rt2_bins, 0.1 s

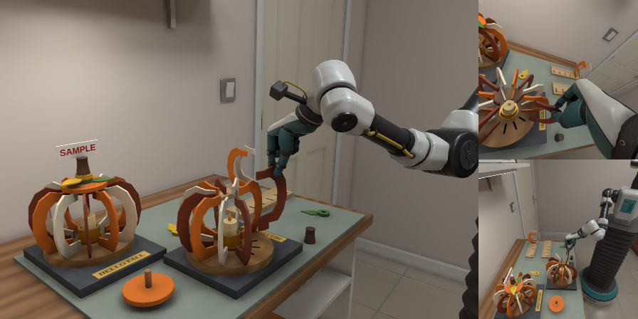R 582 -268 197, 17 -4 -98, 9 -99 5, 0, tips 15 37 124, 16 53 126, 6 44 65, -10 42 58, -22 41 53. Base. Camera 929 436 422, -34 -91 -25, -94 35 1

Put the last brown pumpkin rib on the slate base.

0 131 131 126 129 128 120 255 128 128 128 128 128 128 128 128 128 128 128 128 128 128 128 128 128 128
